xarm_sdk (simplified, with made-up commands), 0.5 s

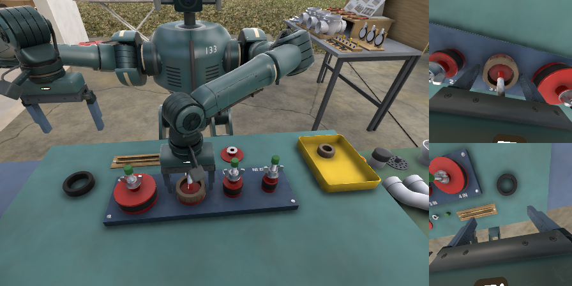R 389 -290 171, 0 0 -100, -1 -100 0, 110. L 498 -24 51, 0 0 -100, 0 -100 0, 87. Base. Camera 837 -4 473, -76 8 -65, 10 99 1
right.set_servo_cartesian([388.8, -289.8, 170.7, -179.9, -0.2, -0.5])
right.set_gripper_position(850)
left.set_servo_cartesian([497.5, -24.3, 50.7, 180.0, 0.2, -0.2])
left.set_gripper_position(669)
base.move(0.0, 0.0, 0.0)

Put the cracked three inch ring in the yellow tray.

right.set_servo_cartesian([403.0, -303.4, 130.9, -180.0, -0.3, -0.5])
right.set_gripper_position(703)
left.set_servo_cartesian([497.3, -24.3, 50.7, 180.0, 0.1, -0.2])
left.set_gripper_position(476)
base.move(0.1, 0.0, 0.0)
